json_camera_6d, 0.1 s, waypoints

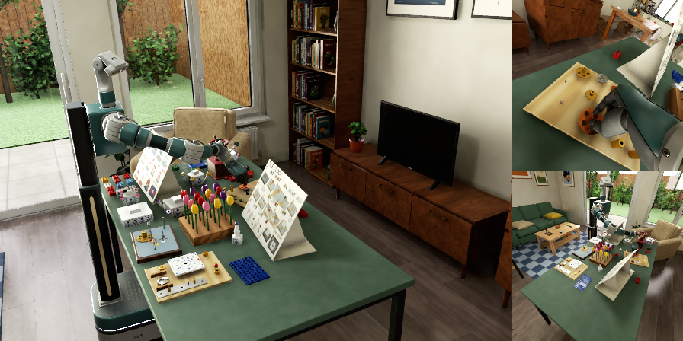R -64 63 2416, 23 82 53, 70 24 -67, 1, tips 15 35 124, 16 58 126, 6 44 68, -10 41 60, -21 40 54. Base. Camera 1787, -4 -92 -38
{"arm": {"position": [-0.064, 0.063, 2.416], "rotation": [0.675, -0.524, 0.519, 0.702, 0.239, -0.671], "gripper": 0.001, "thumb": [0.015, 0.035, 0.124], "index": [0.016, 0.058, 0.126], "middle": [0.006, 0.044, 0.068], "ring": [-0.010, 0.041, 0.060], "little": [-0.021, 0.040, 0.054]}, "base": [0.000, 0.000, 0.000]}

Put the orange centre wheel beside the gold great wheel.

{"arm": {"position": [-0.065, 0.035, 2.405], "rotation": [0.664, -0.532, 0.525, 0.711, 0.233, -0.664], "gripper": 0.000, "thumb": [0.016, 0.041, 0.123], "index": [0.017, 0.052, 0.124], "middle": [0.006, 0.044, 0.067], "ring": [-0.010, 0.041, 0.060], "little": [-0.021, 0.040, 0.054]}, "base": [-0.001, 0.000, 0.000]}
